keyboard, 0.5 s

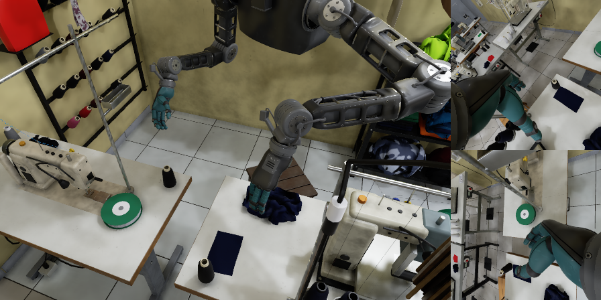R -247 735 925, 29 33 -90, -62 78 9, 54, tips 15 12 124, 21 81 125, 4 81 125, -12 82 122. L 99 651 525, 15 97 20, 63 -25 74, 96, tips 15 12 123, 21 -106 124, 4 -106 125, -13 -107 122. Base. Camera 1125, -1 69 72, 100 2 0

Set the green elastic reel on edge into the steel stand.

R> x1 B -1 1 -18.2
